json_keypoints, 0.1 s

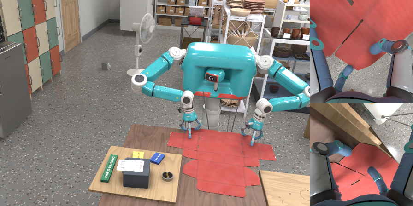R 329 -128 6, 0 20 -98, 5 98 20, 43, tips 0 -30 111, 96 0 109, 0 26 110, -92 0 113. L 337 207 6, 0 -21 -98, -4 -98 21, 46, tips 0 27 112, 95 0 110, 0 -32 112, -96 0 108. Base. Camera 1880 -166 940, -89 -11 -45, -14 99 4
{"right": {"points": [328.5, -152.5, 123.5, 327.6, -159.1, -0.3, 330.5, -97.4, 12.4], "thumb": [0.0, -30.4, 111.4], "index": [95.7, 0.0, 108.7], "middle": [0.0, 26.1, 110.4], "ring": [-91.5, 0.0, 112.6]}, "left": {"points": [337.3, 231.4, 123.3, 335.7, 174.6, 12.6, 338.6, 238.9, -0.9], "thumb": [0.0, 27.4, 111.6], "index": [94.6, 0.0, 110.0], "middle": [0.0, -31.8, 112.1], "ring": [-96.2, 0.0, 108.5]}, "base": [0.0, 0.0, 0.000]}

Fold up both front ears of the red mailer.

{"right": {"points": [328.4, -151.3, 128.1, 327.4, -156.7, 4.2, 330.1, -95.6, 17.3], "thumb": [0.0, -28.1, 111.1], "index": [96.4, 0.0, 108.1], "middle": [0.0, 27.2, 110.5], "ring": [-95.0, 0.0, 109.2]}, "left": {"points": [336.7, 230.4, 127.9, 335.4, 180.3, 15.9, 337.7, 229.9, 5.2], "thumb": [0.0, 26.8, 111.2], "index": [96.1, 0.0, 108.6], "middle": [0.0, -26.4, 110.8], "ring": [-96.5, 0.0, 108.2]}}
